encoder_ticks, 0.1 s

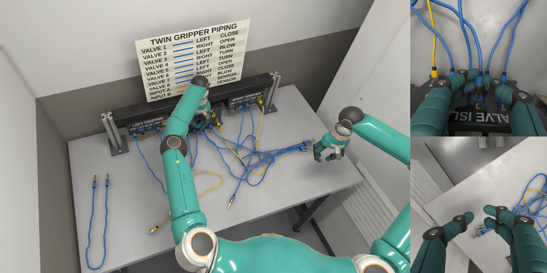R joints 129 69 -86 99 112 -92 -32, 498 -183 203, -1 0 -100, 1 100 0, 15, tips 0 -16 146, 12 16 146, -12 16 147. L joints 110 52 -77 41 98 -96 -47, 656 314 98, -7 -3 -100, -50 87 1, 6, tips 0 14 145, 12 -7 148, -12 -11 146. Torso joints 406. Base. Camera -127 199 1128, 57 7 -82, 14 -99 2
3517,2835,1071,3173,3326,998,1680,15,0,-16,146,12,16,146,-12,16,147,3295,2644,1174,2519,3158,961,1517,6,0,14,145,12,-7,148,-12,-11,146,406,0,0,2048

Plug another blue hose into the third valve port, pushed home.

3516,2832,1071,3169,3326,997,1679,15,0,-17,146,12,17,147,-12,16,147,3295,2639,1173,2506,3155,964,1509,0,0,0,139,12,6,141,-12,-2,142,406,0,0,2048
